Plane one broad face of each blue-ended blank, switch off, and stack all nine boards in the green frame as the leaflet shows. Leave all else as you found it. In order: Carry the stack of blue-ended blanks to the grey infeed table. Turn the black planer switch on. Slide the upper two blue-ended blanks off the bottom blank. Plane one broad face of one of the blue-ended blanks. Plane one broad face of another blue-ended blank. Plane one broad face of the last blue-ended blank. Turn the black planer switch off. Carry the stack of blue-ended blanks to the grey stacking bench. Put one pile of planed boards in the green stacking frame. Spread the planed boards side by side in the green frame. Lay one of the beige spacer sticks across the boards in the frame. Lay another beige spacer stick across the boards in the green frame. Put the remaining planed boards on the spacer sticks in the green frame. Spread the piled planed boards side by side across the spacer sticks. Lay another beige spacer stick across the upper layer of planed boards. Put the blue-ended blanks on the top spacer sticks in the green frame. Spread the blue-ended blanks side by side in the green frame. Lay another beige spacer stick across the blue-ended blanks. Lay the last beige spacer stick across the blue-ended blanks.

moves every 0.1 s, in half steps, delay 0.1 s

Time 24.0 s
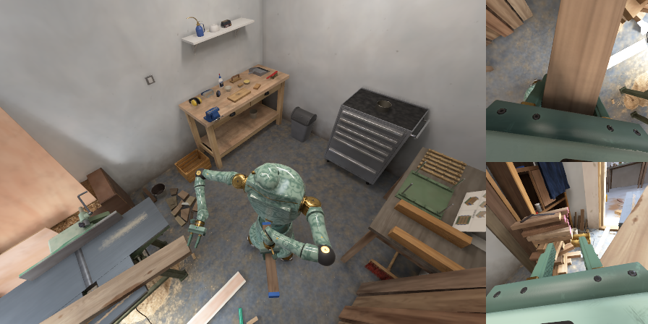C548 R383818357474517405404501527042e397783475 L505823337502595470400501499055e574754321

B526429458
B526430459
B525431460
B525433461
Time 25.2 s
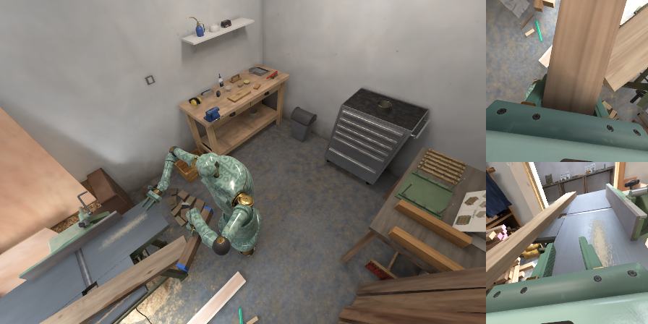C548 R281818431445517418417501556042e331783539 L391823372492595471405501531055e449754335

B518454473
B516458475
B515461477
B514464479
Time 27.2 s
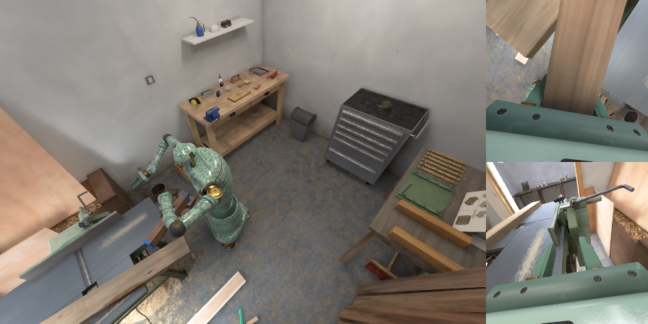C548 R240818479432517429428501569042e306783580 L339823403487595472411501546055e386754359

B508505489
B510507485
B513508482
B515510478
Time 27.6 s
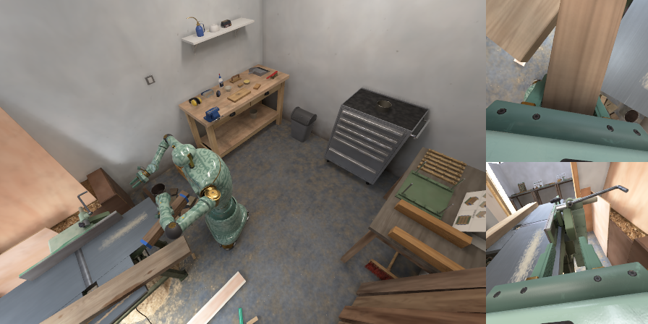C548 R238818482429517432431501572042e308783580 L333823402486595473413501550055e379754356

B518511474
B520513471
B522514468
B524515466
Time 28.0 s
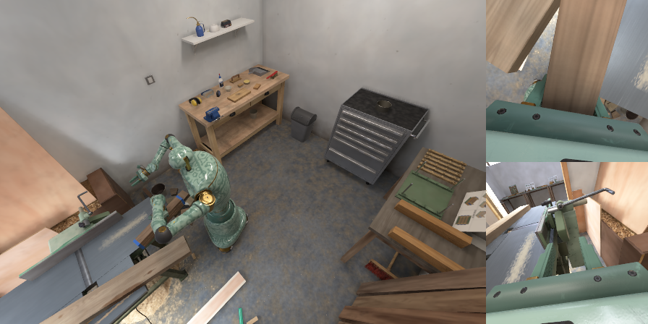C548 R235818487424517438437501578042e312783579 L323823400484595474418501557055e365754350

B526515464
B527516462
B528517460
B529517458
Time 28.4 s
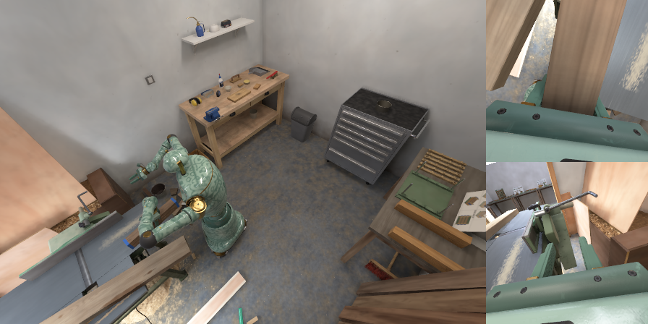C548 R231818494418517445444501583042e316783578 L310823398481595476423501564055e350754346

B530518458
B530518458
B529518459
B528517459
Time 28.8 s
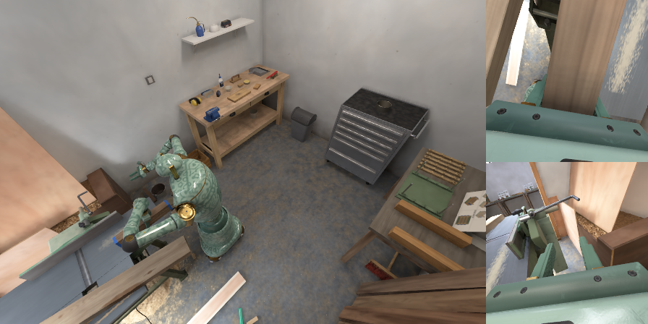C548 R226818504411517457456501590042e323783576 L292823398478595479433501574055e322754341

B528517460
B527516461
B526516463
B524515465
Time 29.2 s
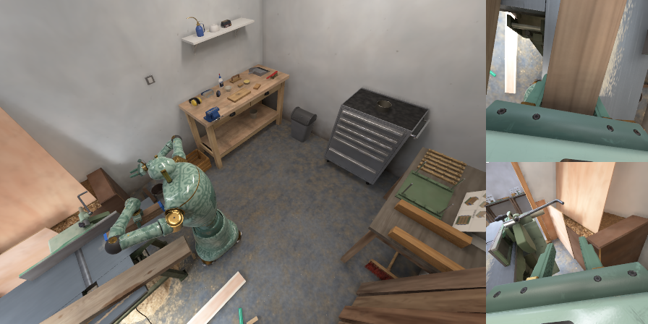C548 R224818512408517466466501594042e327783574 L279823400476595481441501581055e305754340

B523514468
B521513470
B519511474
B516510477
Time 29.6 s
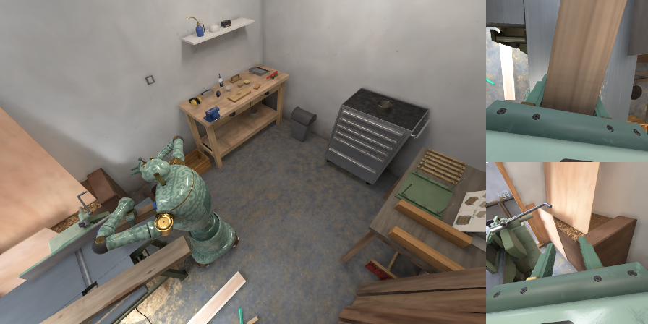C548 R222818520405517475475501597042e332783571 L266823403474595483449501586055e283754341

B513508481
B511507484
B508505488
B505504492
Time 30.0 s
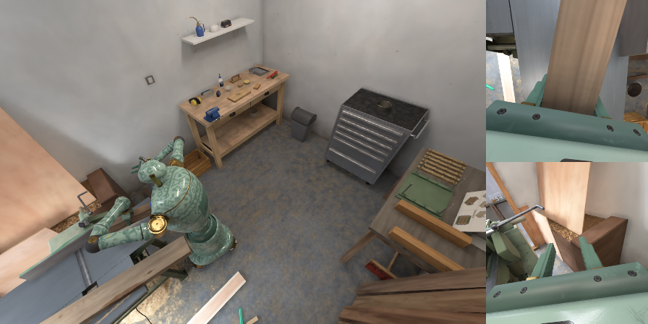C548 R222818524404517480479501598042e333783570 L260823405474595485453501588055e276754342

hold
hold
hold
hold
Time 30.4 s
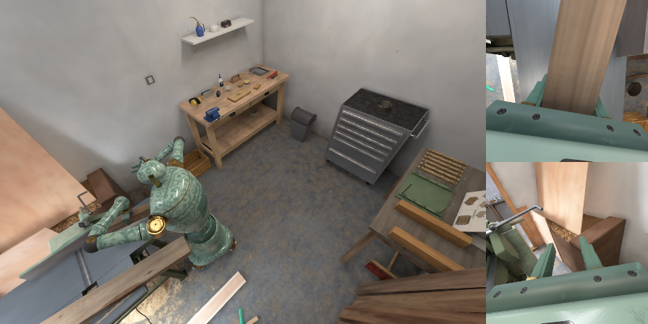C548 R222818524403517480480501598042e334783569 L259823406473595485454501589055e273754342

hold
hold
R513512491500498502500 L499500484500498500500
R524528480498494502500 L491508465500494500500
R539550463498488502500 L481522437500488500500
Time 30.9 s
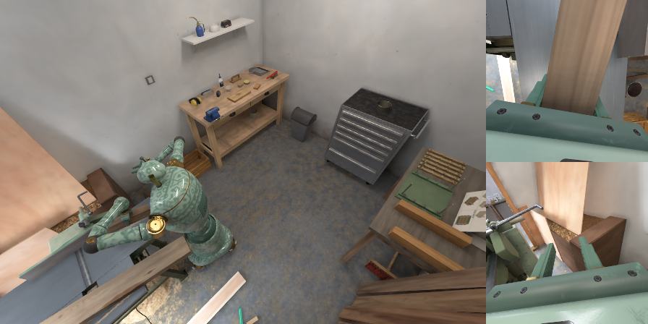C548 R224820523403516479479501598042e334783569 L259824404474595485453501588055e274755341

R550564454498486504500 L473530420500486502500
R560576447499484506500 L472538408500484500500
R562578447499484506500 L470536406500484500500
R562578447496482504500 L470536406498482500500
